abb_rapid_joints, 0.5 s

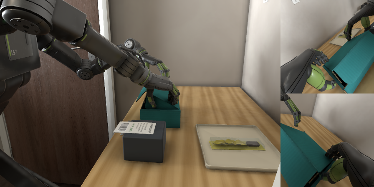R joints 98 26 -125 87 40 -19 92, 609 -42 97, 12 32 -94, 93 30 22, 50, tips 15 15 124, 21 80 126, 4 80 125, -13 80 122, -27 82 110. L joints 38 27 -18 89 57 -67 -11, 599 165 125, 15 -29 -94, -82 50 -29, 61, tips 15 -9 124, 22 -85 125, 4 -85 125, -13 -86 121, -28 -87 109. Torso joints 373. Base. Camera 551 -797 347, -3 96 -28, 100 2 -3
T_ROB_R: MoveAbsJ [98.1,26.3,-125.1,86.5,39.8,-19.4,92.4], vmax, fine, tool0;
T_ROB_R: g_MoveTo 49.6;
T_ROB_R: Set_thumb [14.9,15.4,124.3];
T_ROB_R: Set_index [21.2,79.6,125.5];
T_ROB_R: Set_middle [3.9,80.5,125.5];
T_ROB_R: Set_ring [-12.5,80.2,121.9];
T_ROB_R: Set_little [-27.2,82.0,109.5];
T_ROB_L: MoveAbsJ [38.2,26.8,-18.4,88.9,56.9,-66.5,-10.6], vmax, fine, tool0;
T_ROB_L: g_MoveTo 60.9;
T_ROB_L: Set_thumb [14.9,-9.0,124.3];
T_ROB_L: Set_index [21.5,-84.7,125.3];
T_ROB_L: Set_middle [4.1,-85.2,125.1];
T_ROB_L: Set_ring [-12.6,-85.6,121.3];
T_ROB_L: Set_little [-27.7,-87.3,109.2];
Set_torso [373.1];
Set_base [0.0,0.0,0.0];

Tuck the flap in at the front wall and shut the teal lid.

T_ROB_R: MoveAbsJ [97.9,26.1,-125.2,86.3,39.9,-19.4,92.4], vmax, fine, tool0;
T_ROB_R: Set_thumb [16.5,14.9,124.3];
T_ROB_R: Set_index [21.2,79.7,125.5];
T_ROB_R: Set_middle [3.9,77.5,125.5];
T_ROB_R: Set_ring [-12.5,80.4,121.9];
T_ROB_R: Set_little [-27.2,82.2,109.5];
T_ROB_L: MoveAbsJ [33.2,27.6,-19.3,103.3,48.2,-66.5,-2.3], vmax, fine, tool0;
T_ROB_L: g_MoveTo 61.7;
T_ROB_L: Set_thumb [15.0,-8.5,124.3];
T_ROB_L: Set_index [21.5,-85.0,125.3];
T_ROB_L: Set_middle [4.2,-85.5,125.2];
T_ROB_L: Set_ring [-12.5,-85.2,121.6];
T_ROB_L: Set_little [-27.7,-87.3,109.3];
Set_base [0.1,0.1,0.0];
